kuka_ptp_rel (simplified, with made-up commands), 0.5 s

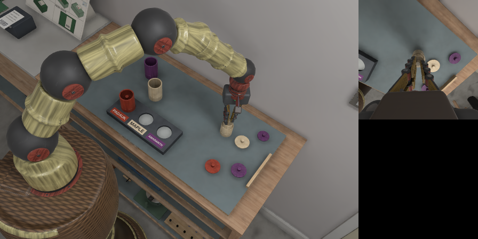R joints 47 36 30 71 0 43 -63, 486 -493 123, 0 0 -100, 27 -96 0, 11. Torso joints 420. Base. Camera -311 -482 1232, 55 13 -83, 28 -96 3

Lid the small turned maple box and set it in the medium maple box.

PTP_REL {A1 -0.04, A2 2.34, A3 0.53, A4 -1.08, A5 0.00, A6 -1.61, A7 0.05}
GRIP(26.2)
